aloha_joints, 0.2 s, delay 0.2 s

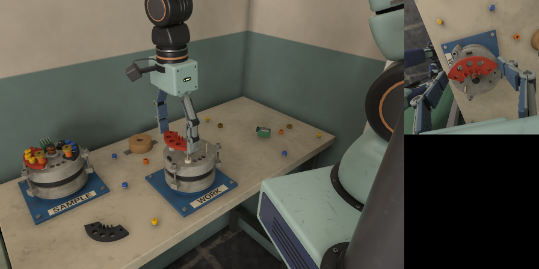R joints -32 23 3 119 -2 39 -76, 370 235 157, 0 -1 -100, 92 38 -1, 102. Torso joints 377. Base. Camera -203 349 513, 82 -25 -52, -29 -96 0
[-0.566, 0.399, 0.048, 2.072, -0.036, 0.679, -1.325, 0.74, 0.377, 0.000, 0.000, 0.000]

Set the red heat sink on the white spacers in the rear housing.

[-0.577, 0.417, 0.040, 2.075, -0.046, 0.660, -1.304, 0.67, 0.377, 0.000, 0.000, 0.000]
